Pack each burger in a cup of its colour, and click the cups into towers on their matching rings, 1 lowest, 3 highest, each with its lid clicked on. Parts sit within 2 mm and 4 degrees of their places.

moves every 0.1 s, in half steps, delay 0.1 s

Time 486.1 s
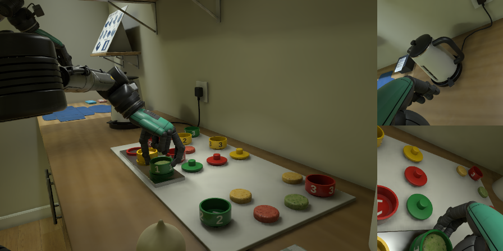C514 R479562412499600500600501490049t515513624i524577625m505578625r490543556l478542550e448503329 L387507486499600500449500414096t515512623i521394624m504394625r487393622l472396602e299488493

R500536498
R500536500
hold
hold
R500520498
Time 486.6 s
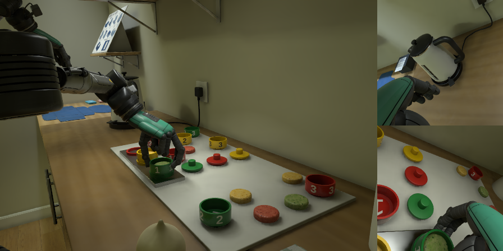C514 R479562412501600501599499490049t514513624i524576625m505577624r490543556l478542550e448503329 L386507486500600500449500414096t515512623i521394624m504394625r487393622l472396602e299488493

R500508498
R500500500
R498494500
R498494500
hold
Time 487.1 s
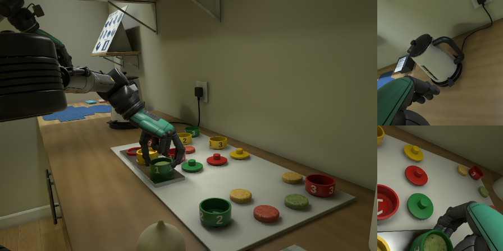C514 R479562412499600500600501490049t514513624i524576625m505577625r490543556l478542550e448503329 L387507487499600500449500414096t515512623i521394624m504394625r487393622l472396602e299489493

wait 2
R500498500t502525495i499488498m500489497
R500500500t500499500i500499500m500499500
R500498500i500501500m500501500
R498494500t500499500i500502500m500502500
R496482501t500499500i500502500m500502500
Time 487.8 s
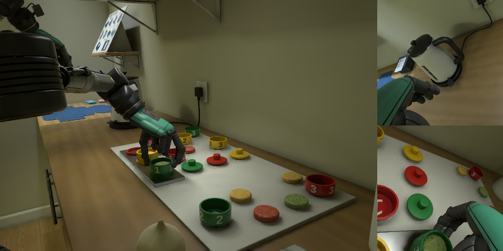C514 R479562412500600500600500490054t515510624i525578625m505579625r490543556l478542550e448503329 L386507486499600500449500414096t515512623i521394624m504394625r487393622l472396602e299488493

R492472499t500498500i500502500m500502500
R468474500t500495500i500506500m500507500r500500503l500499503
R448488501t500498500i499505500m501505500r500499504
R458510501t500501500i499502500m501502500r500498507l501498506
R482528500500500500500m501498500l501499503
